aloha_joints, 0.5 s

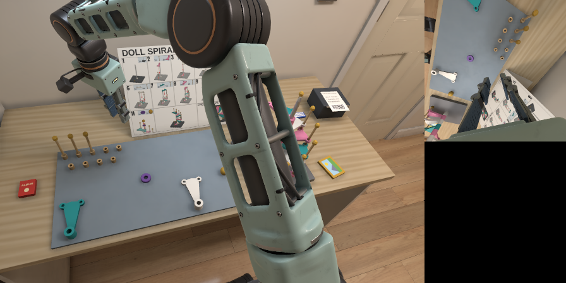R joints 5 47 28 75 -33 64 90, 636 77 210, 7 -14 -99, 87 50 -1, 30. Torso joints 366. Base. Camera 62 152 770, 52 -37 -77, -47 -88 10
[0.094, 0.819, 0.493, 1.309, -0.578, 1.111, 1.569, 0.22, 0.366, 0.000, 0.000, 0.000]

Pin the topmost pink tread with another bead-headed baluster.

[-0.153, 1.089, 0.448, 0.910, -0.637, 1.229, 1.664, 0.22, 0.366, 0.000, 0.000, 0.000]
